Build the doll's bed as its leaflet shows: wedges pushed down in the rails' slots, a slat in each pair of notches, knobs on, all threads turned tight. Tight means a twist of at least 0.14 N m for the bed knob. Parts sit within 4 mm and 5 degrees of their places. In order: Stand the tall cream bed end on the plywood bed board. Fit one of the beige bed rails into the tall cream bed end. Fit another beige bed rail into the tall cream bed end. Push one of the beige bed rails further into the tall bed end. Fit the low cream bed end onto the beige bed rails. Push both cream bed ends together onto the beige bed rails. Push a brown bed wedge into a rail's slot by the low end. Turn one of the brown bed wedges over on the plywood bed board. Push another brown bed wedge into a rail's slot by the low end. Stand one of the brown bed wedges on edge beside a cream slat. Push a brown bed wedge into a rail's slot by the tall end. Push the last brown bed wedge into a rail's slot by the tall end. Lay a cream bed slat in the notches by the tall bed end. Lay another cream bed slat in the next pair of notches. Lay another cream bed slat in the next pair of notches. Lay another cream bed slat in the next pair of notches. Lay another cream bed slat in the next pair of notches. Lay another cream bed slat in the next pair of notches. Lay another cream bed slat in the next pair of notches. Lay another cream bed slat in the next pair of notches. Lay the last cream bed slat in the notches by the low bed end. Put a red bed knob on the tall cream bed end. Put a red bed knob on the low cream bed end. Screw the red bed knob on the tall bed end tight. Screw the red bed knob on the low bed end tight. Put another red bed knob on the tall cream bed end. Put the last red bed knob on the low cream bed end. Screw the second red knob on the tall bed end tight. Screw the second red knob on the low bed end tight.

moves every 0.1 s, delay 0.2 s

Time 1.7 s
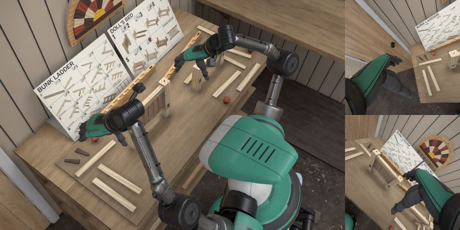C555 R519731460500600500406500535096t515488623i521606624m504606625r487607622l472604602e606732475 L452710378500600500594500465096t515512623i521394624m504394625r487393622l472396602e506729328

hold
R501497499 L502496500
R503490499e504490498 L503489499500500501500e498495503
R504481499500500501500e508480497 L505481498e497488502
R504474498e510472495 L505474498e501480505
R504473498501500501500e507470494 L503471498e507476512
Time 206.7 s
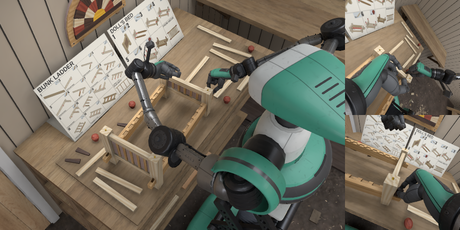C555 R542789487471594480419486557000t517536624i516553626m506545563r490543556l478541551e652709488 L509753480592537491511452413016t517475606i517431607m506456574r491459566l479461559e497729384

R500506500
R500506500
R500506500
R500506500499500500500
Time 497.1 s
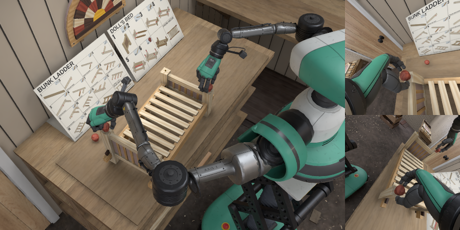C555 R539772479500600500448501414039t515520624i524574625m506574625r490540565l479539559e631717504 L438756418499600501600501497040t514481624i523426625m506426626r490460566l479460559e499701339

R501500500501445500500e449493472 L501499499499445500500
R501499500501456500500 L502501500499455499500
R500499500501473500500 L502501500499472499500
R500499501501487499500 L502500500499487499500
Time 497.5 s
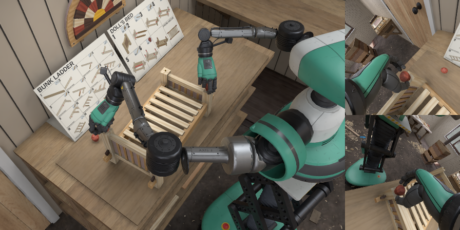C555 R539772479499600499527499404039t515520624i524574625m506574625r490540566l479539559e611717495 L437756418499600501571500570040t514481624i523426625m506426626r490460566l479460559e495698359

R501499501
hold
hold
hold
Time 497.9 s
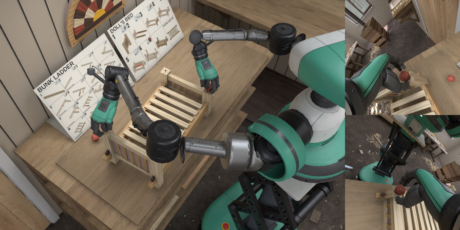C555 R539772479500600499551499414039t515520624i524574625m506574625r490540566l479539559e604716490 L437756418499600500550500586040t514481624i523426625m506426626r490460566l479460559e495699367

hold
R500500499m500499500 Lt501499500m500501500
Rt500505500i500495500m500495500 L501499500t501495500i500505500m500506500
R501501498 L502499500
R501501499500501500500i500495500m500495500 L501499500500501500500t500495500i500505500m500506500
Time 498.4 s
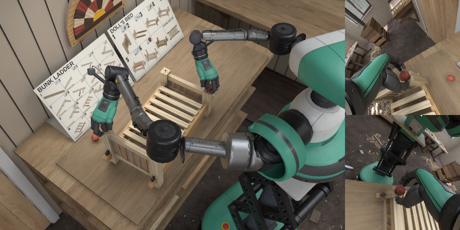C555 R539772479500600500550500414039t515520624i524573625m506573625r490540566l479539559e604716490 L438756418500600500551500586039t515481624i523426625m506426626r490460566l479460559e495699367

Rt500500501i500495500m500495500 Lt500496500i500505500m500506500
Rt500499500i500495500m500495500 Lt500501500i500505500m500506500
R500499499500501500500i500495500m500498500 Li500505500m500506500
Rt500502500i500499500 L501500500501501500500t500493498i500502499m500503498
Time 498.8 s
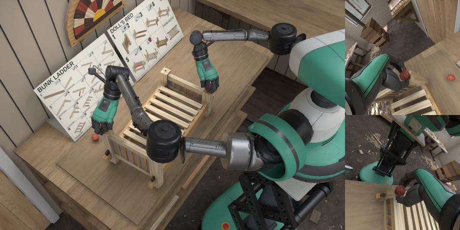C555 R539772479500600500550500413029t515523625i524567625m506567626r490540566l479539559e605716490 L438756418500600500551500586028t515476625i523433626m506434626r490460566l479460559e495699367

Rt501513498i499496499m500495498r500500499l500500499 Lt501480495i499506498m500506496r500500497l500500498
Rt502524494i498491497m500490496r500500497l500500497 L501499501500501500500t502470491i499510496m500510494
R500500501500502500500t501522494 L500499500500502500500t502471491i498513496m500513495r500500497l501500497
R501500500500507500500i499489497m500489496r500500497 L500499500500507500500m499514495r500500497
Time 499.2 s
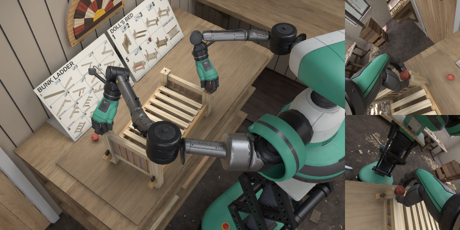C555 R539772478500600500549500413027t515524625i524565626m506565625r490540565l479539559e605717490 L438756418500600501552500585026t515475624i524434625m506435625r490460565l478460558e495699366

R501500499500514500500r500500497l501501498 L500500499500514501500i498514496r500500497l501499498e500497487
R500501499500527500500t503520495l501501498 L499501499500527500500m499514494r500500497l500500498
R500502500500539500500r500500497l501501498e535503522 L500502500500539500500i498513496r500500497l500500498
R500502500500548500500t504522494r500500497l500500498 L500502500500547500500
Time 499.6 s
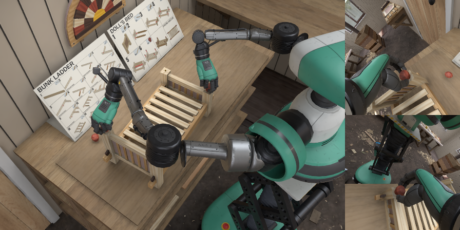C555 R539772478500600500535500406025t514525624i524564625m507565625r490540562l479540556e607717492 L438756418499600500565500576024t515474624i524435625m505436625r490460561l479460556e495699363

R500502500500553500500t504525492i498488496m499488495l500500498 L499503500500552500500r500499497l500499498
R499503500500555500500t505528491i497487496m499487495r500501497l500500498e550498520 L499503500500555500500
R499503500500554500500t505529490i497487495m499486494l500501498 L499503500500555500500
R499502500499550501500 L499503500501550500500t502472490r499499499l500499498
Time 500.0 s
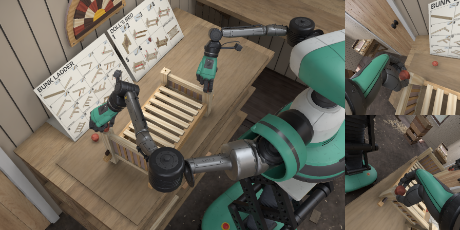C555 R539772478500600501464501407024t514525624i525564625m506565625r491540559l479540553e624718502 L438756418500600500599500515024t516474624i523435625m505436625r491460558l479460553e497700346

R499503500499545501500t506529490i498486495r499501499e527484507 L499503500501545500500e509504478
R499503500500542500500 L499503500501542500500
R499503500500540500500e510487502 L499503501501540500500r500499499
R500503499499539500500r500502499l500501499 L499503501500539500500
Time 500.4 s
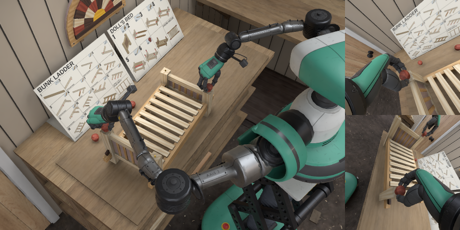C555 R539772478500600500412500453024t514525624i524564625m506564625r490541557l479541551e640713507 L438756418499600500584500446024t516474624i523434625m505436625r490459557l478458551e501704332

R500503499499540499500 L500503500500540500500
R499503500500542499500 L500503500500542500500
R499503500501545500500 L500503500500545499500
R499503500501549500500 L500503501500549499500
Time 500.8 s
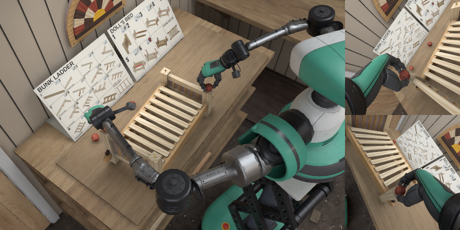C555 R539773479500600499401500511024t514526624i525564625m506565625r490543556l478542551e642710507 L438756418499600500540500408024t516474624i523434625m505436625r490458556l478458551e501704332

R499503500500551499500e463505491 L500503501500552499500t501473491r500499500
R499502500500547499500 L500503501500547499500
R499502500501541499500 L500503501500541499500
R499502500501534499500 L500503501500534500500
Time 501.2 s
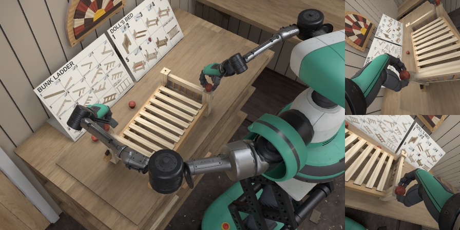C555 R539772479499600499432500573024t514525624i525564625m506565625r490543556l478542550e632712505 L438756418499600500470500405024t516474624i523434625m505436625r490458556l478458551e496704346

R499502500501520499500 L501503501500520500500
R499502500500507499500 L501503501499507499500
Lt499473491m501513495
Rt507529490
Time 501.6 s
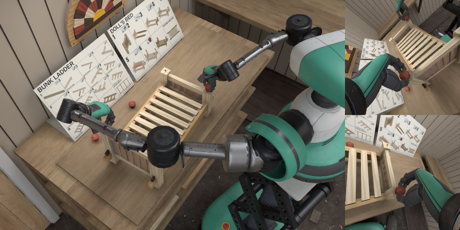C555 R539772479499600500465500594024t514525624i525564625m506565625r490543556l478542550e621715501 L438756418498600501436500423024t516474624i523434625m505436625r490457556l478458551e494706366

Rt505521494i498490497m500490497 Lt499481494i499510497m500509496
R498500500501496499500t501506499i499497499m500497499 L500501500500496499500t501494499i500503499m499503499
R497499501501489499500t499499500i500501500m500501500 L500499500500489499500t501500500i500499500m499500500e499493478
R497499501500475500500t499499500i500501500m500501500 L499499500500476499500t501501500i499498500m500499500
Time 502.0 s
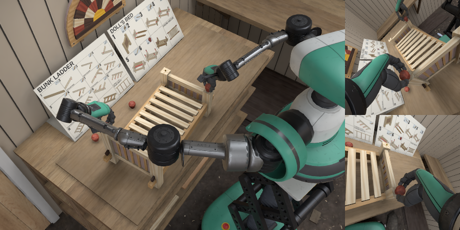C555 R539772479499600500465500594024t515525624i525564625m506565625r490543556l478542550e621715501 L438756418499600500436500423024t515474624i524435625m506435625r490457556l478458551e494706368

R498500500500463500500t500499500i500502500m500502500e529491512 L500500500500463499500t501501500i499498500m500498500
R501500500501455500500i500503500m500502500 L501500499500454500500t501502500i499498500m500498500
R502499500501451500500t500497499i500507500m500506500r500499502l500499501 L501499500500451500500t501505500i500494500m500493500r500501502l500501501
R501499501500451501500t500497499i500507500m500507500r500498504l500499503e531493507 L500497501501452500500t500505500i500493500m500492499l500501504
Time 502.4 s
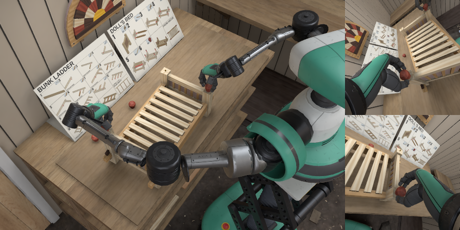C555 R538772479500600500431500572030t515521625i524566625m506566625r490543556l478542550e628713504 L438757418500600499472499404029t516476624i523432625m505433626r490457556l478458551e495703352

R500500501500454501500l501498506 L500499501501454500500t499503500m501495500r500502506l500501503
R500500501500457501500t501500500i499503500r500499506l500499504e516489503 L499500500501457500500i500499500r500501504l501501505
R500500500500459501500r500499505 L499500500501459500500l500500503
R499499501500460501500r500500504l500500502 L499499500500460500500r500500502l500500503
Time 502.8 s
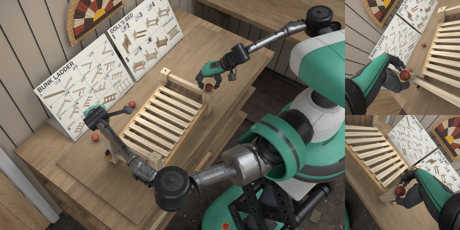C555 R538772479500600500401500511040t514518624i524573625m506573625r490541559l478540555e640710507 L438756418500600500540500408041t516481624i523425625m506426625r490459560l478460554e500704334

R500499501500461500500r500500502 L500499500500461500500t500499500r500500502l500500502
R501500501500461500500r500500502e489511498 L500499500500461500500e497493508
R500500500500458501500l500500502 L500500500499458500500r500500502
R500500500500453501500 L499499500499453500500r500500502l501500501
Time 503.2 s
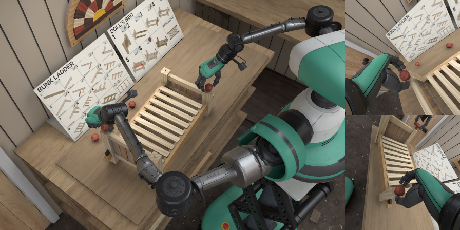C555 R539772479500600500411501454039t515519624i523574625m506574625r490541564l478540557e641710507 L438756418500600501584501445040t515481624i523426625m506426626r490459563l478460558e502705330

R501501499500449500500r500500501e463512489 L499501499499449500500
R500500500500448500500l501499501 L499500499499448500500l500501501
R500499500500449500500 L500500500499449500500r500501501l500501501
R501500500501449500500e452499477 L501501500499449499500e492492549
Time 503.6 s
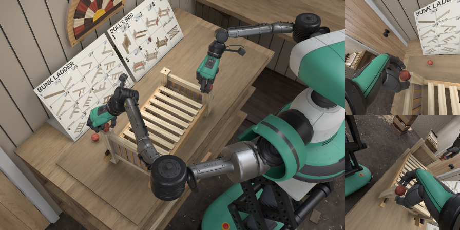C555 R539772479500600500462500408039t515519624i523574625m506574625r490540566l478540559e630716504 L438756418499600501599501512039t515480624i523426625m506426626r490459565l479460559e498700340

R501500500501449500500 L501500500500448499500
R501500501501449500500 L502499499500448499500
R500500501501459500500 L502500499499459499500
R500499501502474500500e481493485 L502500500499475499500
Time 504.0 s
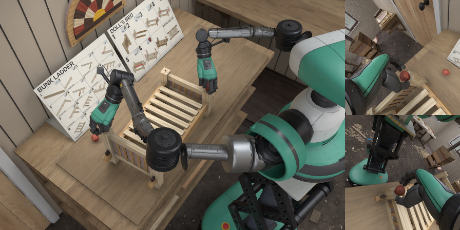C555 R539772479499600499535499406039t515519624i523574625m506574625r490540566l479539559e611716495 L438756418499600501564500577039t515480624i523426625m506426626r490460566l479461560e495697359

R501499501502488499500 L502500500500488500500e501499514
R501499500501496499500 L501500500500496500500
R501499500501499500500
hold
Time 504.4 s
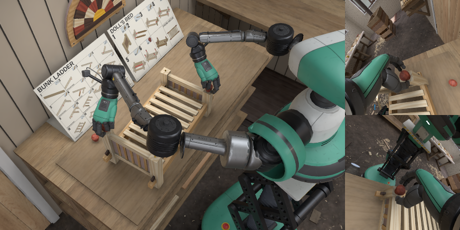C555 R539772479500600499564499423039t515519624i523574625m506574625r490540566l479539559e601715487 L438756418499600501535500594039t515480624i523426625m506426626r490460566l479461560e495699371

L500500500
hold
Lm500501500
Rt500504500i500496500m500495500 Lt500495500i500505500m500505500
R501500499500501500500 Lm500505500
Rt500504500i500496500m500495500 Lm500506500
